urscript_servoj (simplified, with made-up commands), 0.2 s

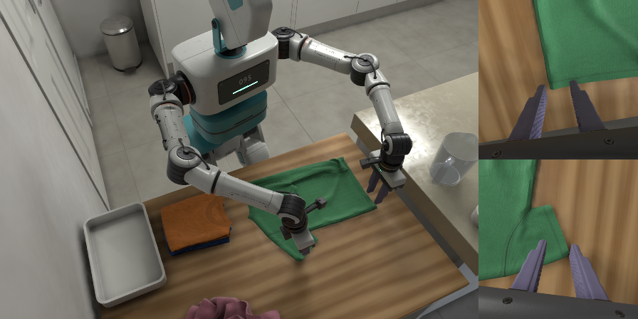R joints 96 22 -108 61 -68 69 -39, 604 -116 870, 5 23 -97, 96 -27 -2, 37. L joints 94 22 -103 55 -80 83 -74, 609 202 870, 0 0 -100, -96 27 0, 37. Torso joints 319. Base. Camera 938 -565 1952, -52 35 -78, 58 82 -2
right: servoj([1.6837, 0.3821, -1.8819, 1.0688, -1.1804, 1.2094, -0.6888])
right: rq_move(181)
left: servoj([1.6483, 0.3859, -1.8026, 0.9519, -1.3956, 1.4485, -1.2979])
left: rq_move(181)
set_torso([0.319])
set_base([0.000, 0.000, 0.0000])

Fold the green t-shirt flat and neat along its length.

right: servoj([1.6824, 0.3129, -1.9117, 1.0091, -1.2023, 1.2484, -0.6655])
right: rq_move(189)
left: servoj([1.6331, 0.3864, -1.8055, 0.9496, -1.4016, 1.4341, -1.3043])
left: rq_move(189)
set_base([0.000, 0.000, -0.0001])
